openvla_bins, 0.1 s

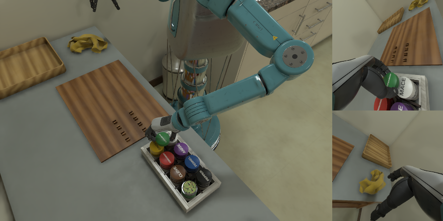R -298 -509 1199, 0 62 79, -99 9 -7, 96, tips 15 -12 123, 21 106 124, 4 106 125. L -12 96 865, 0 61 79, 99 12 -9, 44, tips 15 -17 124, 21 -76 125, 3 -77 125. Base. Camera 841, 0 -62 -79

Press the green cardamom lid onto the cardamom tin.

128 128 128 128 128 128 255 128 128 128 128 128 128 128 128 128 137 142 118 127 127 128 79 128 128 128 128 128 128 128 128 128 128 128 128
